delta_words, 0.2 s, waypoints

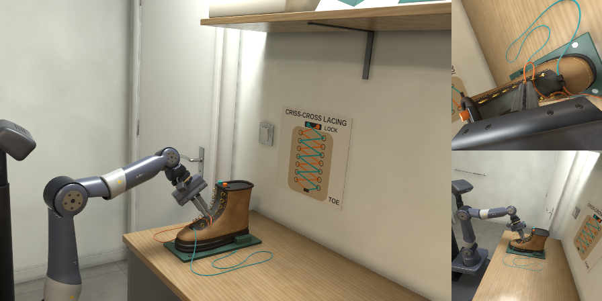R -34 509 1360, 62 79 3, -73 59 -36, 3. Base. Camera 642, 1 21 98, 100 -6 0

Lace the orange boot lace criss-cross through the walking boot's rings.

R left 1 down 1 away 6 tipaway 0 close 3 B500500500
